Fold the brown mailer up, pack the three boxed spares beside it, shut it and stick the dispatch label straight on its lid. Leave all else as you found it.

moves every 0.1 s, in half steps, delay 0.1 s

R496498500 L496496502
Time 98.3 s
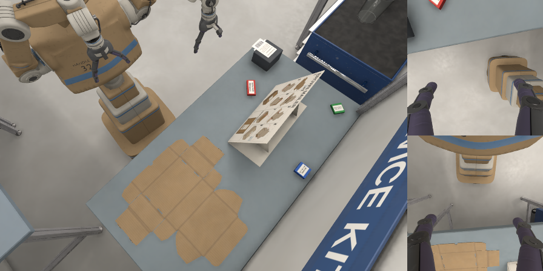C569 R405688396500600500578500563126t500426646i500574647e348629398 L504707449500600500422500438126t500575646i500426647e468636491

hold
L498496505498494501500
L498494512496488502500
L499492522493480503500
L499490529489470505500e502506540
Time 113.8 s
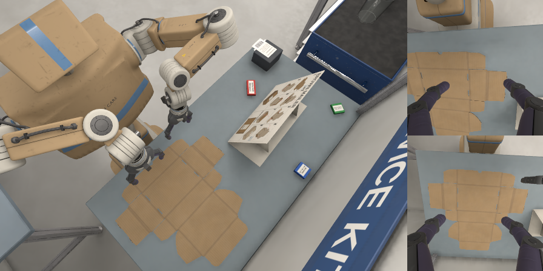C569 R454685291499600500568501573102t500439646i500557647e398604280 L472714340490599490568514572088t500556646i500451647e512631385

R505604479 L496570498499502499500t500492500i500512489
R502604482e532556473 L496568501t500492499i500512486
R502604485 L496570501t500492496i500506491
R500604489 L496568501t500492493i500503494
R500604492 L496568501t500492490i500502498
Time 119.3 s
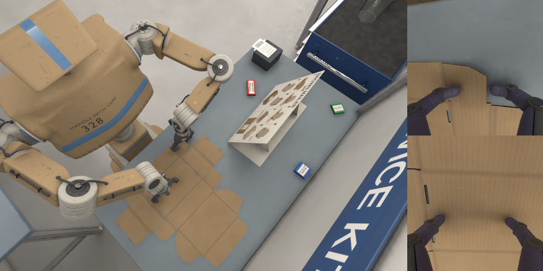C569 R456755284501600501570499572103t500440646i500559647e414653267 L470758338490599490569514571044t500531630i500470630e512664375

L471470472497500503500
L470456471496500504500
L469446469493500507500
L462450462491500508500
L456462456491500508500t500499500
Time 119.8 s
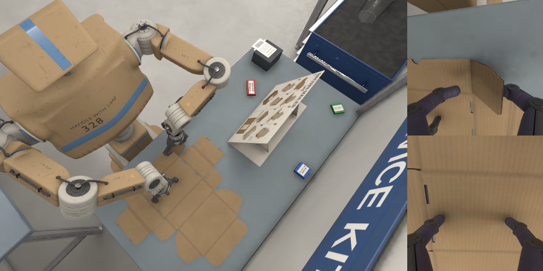C569 R456755284500600500570499572103t500440646i500559647e414653267 L463749330487598486568519570045t500532630i500470630e510659370

L451482453491500508500
Ri500504500 L451498450491500508500
L455518455e469520461
L460532460e465524459
Rt500500501 L467540471e471528469
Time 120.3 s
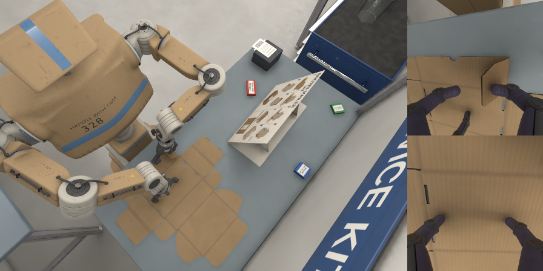C569 R456755284500600500570499572103t500440646i500559647e414653267 L450748317481596481567527569045t500531630i500470630e502662360

L479538481t500499500
Ri500504500 L489524491t500499500
L500504500
L512472516
L529446531
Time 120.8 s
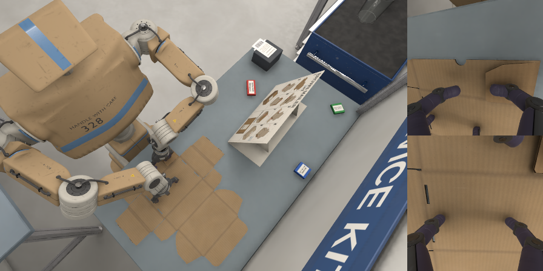C569 R456755284500600500570500572103t500440646i500560647e414653268 L447754314481596480567527569043t500530630i500470630e501665359

L542448545503502497500
L552460553504500496500t500501500
L556454551504500499500
Rt500499500 L555440544
L533456527
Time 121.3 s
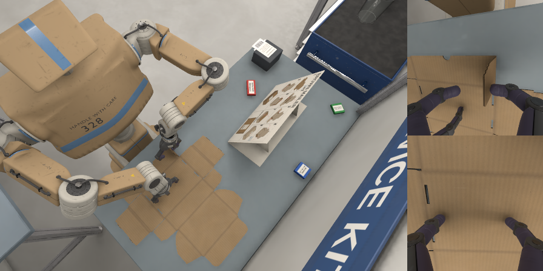C569 R456755284500600500570500572103t500440646i500560647e414653267 L460741326482597482568525569044t500531630i500470630e512654373

L510482510
hold
L499498499
hold
hold
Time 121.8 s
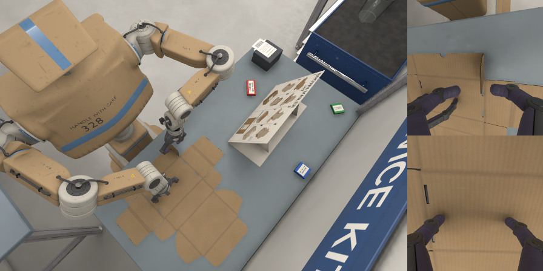C569 R456755284500600500570500572103t500440646i500559646e414653267 L463737329482597482568525569044t500531630i500470630e512652375

L539496491497500494500e505486514
L577494483495500488500
L591496475495500486500
Ri500505500 L589502466495498486500
L585506459492498486500
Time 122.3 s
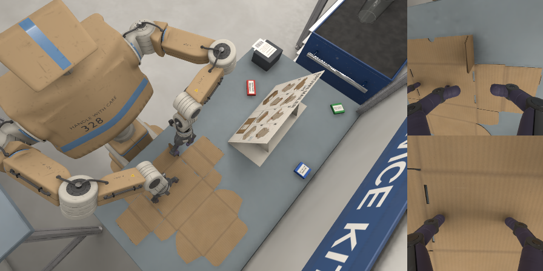C569 R456755284500600500570500572103t500440646i500559647e414653267 L479737325490597479569522568044t500531630i500470630e514650380

L584512452492500486500
L580520448493500484500
L573526446493498484500
L568536444493498484500e485520470
L560546447493498484500e483528464
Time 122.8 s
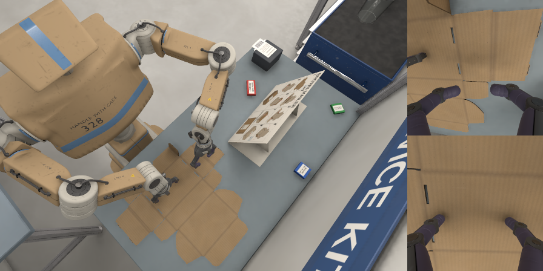C569 R456755284500600500570500572103t500440646i500559646e414653267 L501742311502596474571517568044t500531630i500470630e513654376

L550560448491498484500e480542461
L534572457492500486500e477548464
Ri500506500 L516560474493500490500e482542475
L500540489e489532488
L492520494
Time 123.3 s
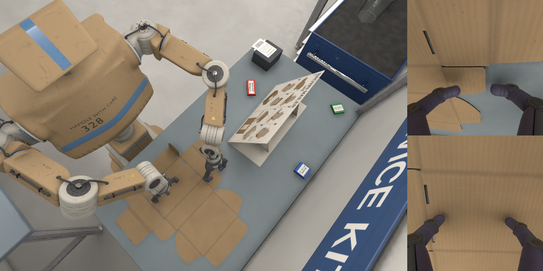C569 R456755284500600500570500572103t500440646i500559646e414653267 L512758301511594469572513568044t500531630i500470630e508664369

L488508492
L485506490500500500500t500500501
L483504488t500500502
L486496491
L489486494
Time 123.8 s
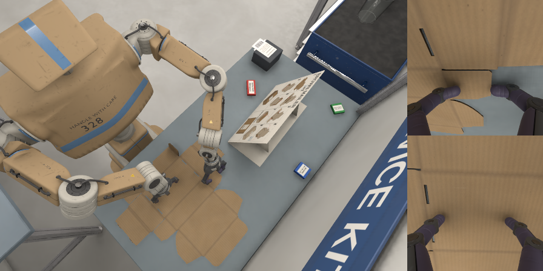C569 R456755284500600500570500572103t500440646i500559647e414653267 L510759299513594469572512568045t500531629i500470630e507664367

L489474494t500498501
L488464490
L484458485t500496500
L478458479t500495499
L473460474t500493498
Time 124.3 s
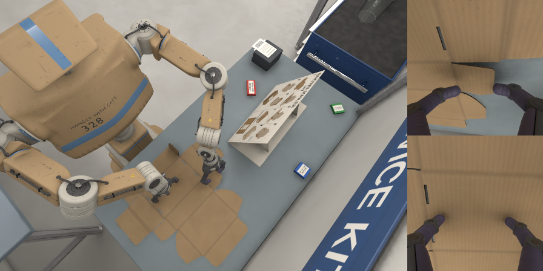C569 R456755284500600500570499572103t500440646i500559647e414653267 L509752298513594469572513568049t500535632i500470630e507660367

L473468476t500492498
Ri500507499 L494488500t500490497
R496520501499500501500 L522512526t500490497
R496520501 L531540536t500492498
Rt500500501 L523554528t500499500
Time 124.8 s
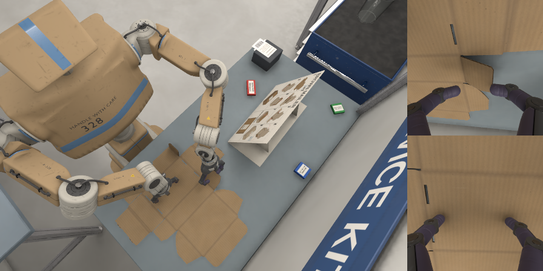C569 R456755284500600500570500571103t500440646i500560646e414653267 L510749299512594469572513568041t500527629i500470630e509659369

L507550513t500504501
L496532498
L484514485e487508480
Ri500507500 L475500479
L473484474
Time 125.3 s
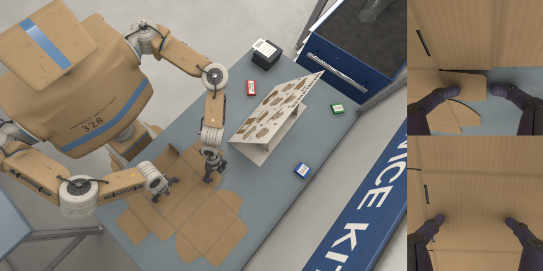C569 R456755284500600500570500571103t500440646i500560646e414653268 L510758299512594469572513568044t500531630i500470630e507664367

L470472471497500503500
L470456471496502504500
Rt500499500 L467446471493504507500
L462450465493504507500
L455462457491504508500
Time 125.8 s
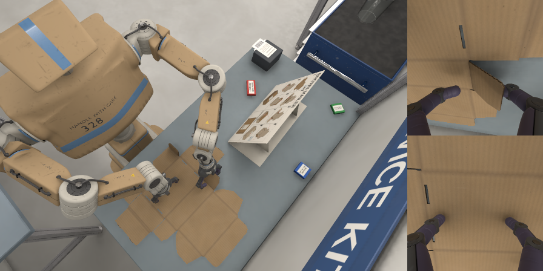C569 R456755284500600500570500571103t500440646i500560646e414653267 L502749291508593465573519566045t500531630i500470630e505660364

L452480452491504508500
Ri500507500 L451498450493504507500
L453518456
L459532462e459522459
L467540471
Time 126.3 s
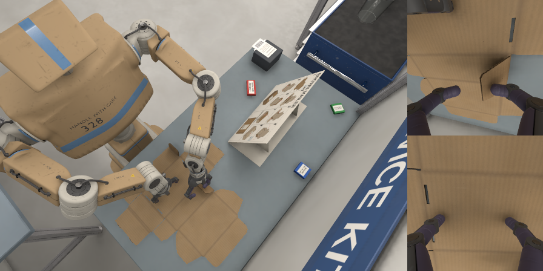C569 R456755284500600500570500571103t500440646i500559647e414653267 L490748279502592460574526563045t500531630i500470630e498663355

Rt500499500 L478538479
L489524491
L499504501
Rt500499500 L514472517
L530448532
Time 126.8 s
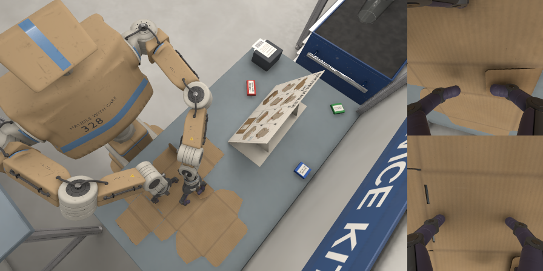C569 R456755284501600500570499571103t500440646i500560647e414653267 L486754275502592460574526563044t500530630i500470630e494666352

L542450545501498499500
L550460554503498497500
L550452560
L546438558503500500500e542450557
L526456536
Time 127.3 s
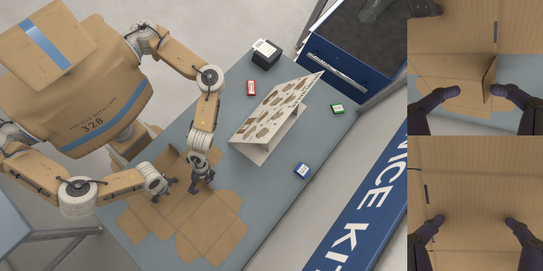C569 R456755284501600500570499571103t500440646i500560647e414653267 L498741289504592460573524564044t500531630i500470630e508655367

Rt500499501 L508482514
hold
Rt500499501
hold
hold
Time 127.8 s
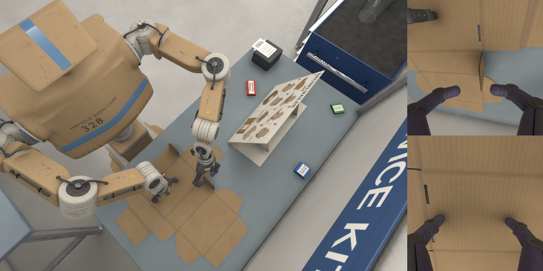C569 R456755284500600500570500571103t500440646i500559647e414653267 L501737292504592462573524564044t500531630i500470630e509653369

hold
L500498500
hold
Rt500498500
Ri500507499
hold
R496510501t500505501i500494501 L487492509503500500500t500504505i500489512
R496490501t500520501i500472501 L467484520508498500500t500514514i500479516
R492468497t500533499i500453496 L450478528514498500500t500527515i500474514
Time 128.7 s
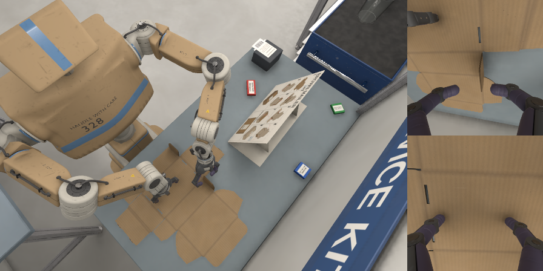C569 R456755284500600500570500571101t500441646i500559647e414653267 L499736293504593463573523564052t500533632i500464637e509653369

R486448491t500531496i500454492 L438478528517500501500i500481506
R482448475499500496500t500528492i500462486 L433482519515500502500
R488462451497500491500t500479500i500520497 L430490513515498502500i500496500
R491478435495500488500t500483499i500519490 L435500503515498502500t500503500
R490488430495498486500t500487495 L436510496517498503500
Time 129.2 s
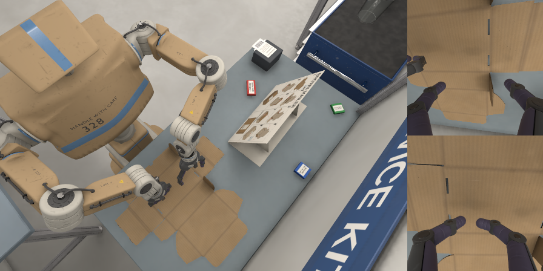C569 R454744274506600498570498571047t500460645i500524640e407644258 L482733298503597477572514568101t500558646i500441647e502648360

R491492446495498488500t500507486i500510494 L449512495513500502500
R494496473497500494500t500509487i500503496 L473506498507500499500
Rt500510494i500489494 L494500503503500500500
Rt500496504i500500498
Rt500497500i500501500
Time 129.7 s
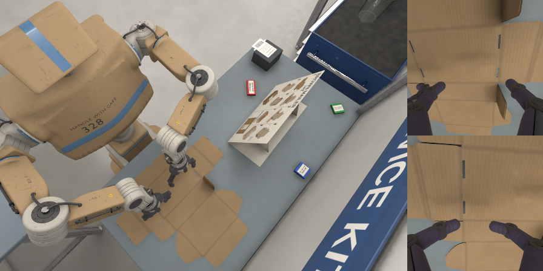C569 R453744267511599496569495572038t500470633i500525629e403644254 L476735298502599484571510569103t500560646i500441647e497649354

Rt500499497
R497498497t500503496 L496500501
R492502456496500490500t500503497 L472530493510500502500
R485510402492498480500t500501499 L445570483521498502500
R482516390492498477500e430528440 L448582483523498501500
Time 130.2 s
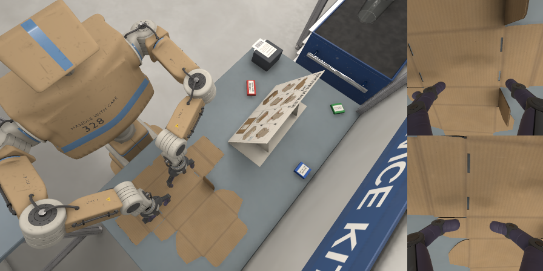C569 R452745257517598493569493572044t500469630i500530630e397644248 L471742296501600491571506570103t500560646i500441647e490654348

R485522410492500480500e439534453 L471572489518498502500
R494528438493500484500e457540469 L493550498510498502500
R503536451493500484500 L500534506
R505526470e479540487 L501524507e492512500
R500510489 L501520504e490514495
